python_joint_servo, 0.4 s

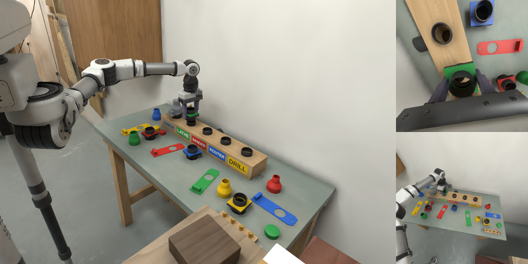R joints -69 98 96 71 79 87 69, 763 341 136, 0 -2 -100, -94 -33 0, 57. Torso joints 641. Base. Camera 416 -662 640, 32 81 -49, 94 -35 3
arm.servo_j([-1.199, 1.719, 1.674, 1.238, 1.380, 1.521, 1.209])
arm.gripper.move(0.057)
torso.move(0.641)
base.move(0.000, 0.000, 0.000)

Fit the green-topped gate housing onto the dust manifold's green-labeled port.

arm.servo_j([-1.150, 1.701, 1.694, 1.118, 1.395, 1.516, 1.202])
arm.gripper.move(0.046)
